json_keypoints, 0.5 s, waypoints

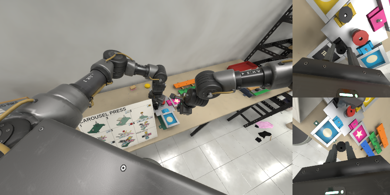R 504 -58 204, 31 14 -94, 92 19 33, 27. L 543 102 105, 0 0 -100, -23 -97 0, 38. Base. Head 20 52. Camera 121 26 729, 58 21 -78, 34 -94 0
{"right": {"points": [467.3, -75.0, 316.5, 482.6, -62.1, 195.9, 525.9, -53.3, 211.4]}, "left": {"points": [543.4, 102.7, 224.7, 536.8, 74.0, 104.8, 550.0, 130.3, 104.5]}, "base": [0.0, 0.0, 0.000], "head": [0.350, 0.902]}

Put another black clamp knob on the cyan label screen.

{"right": {"points": [467.3, -75.0, 316.5, 495.0, -59.5, 200.4, 513.5, -55.8, 207.0]}, "left": {"points": [543.0, 102.3, 224.0, 563.9, 82.8, 103.9, 521.5, 121.9, 104.0]}, "base": [-0.2, 0.0, 0.000], "head": [0.348, 0.902]}
